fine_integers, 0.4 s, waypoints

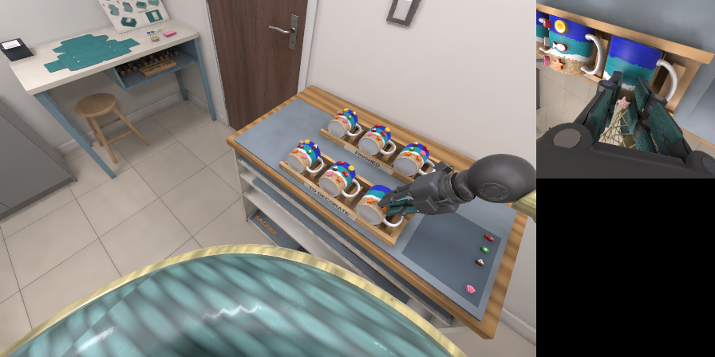R 550 -91 923, 11 43 -90, -20 -87 -45, 19. Base. Camera 114 38 1438, 52 31 -80, 52 -86 0
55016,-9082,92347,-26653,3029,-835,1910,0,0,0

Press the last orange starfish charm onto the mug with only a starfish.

55220,-8915,91992,-26642,3039,-846,0,3,0,3
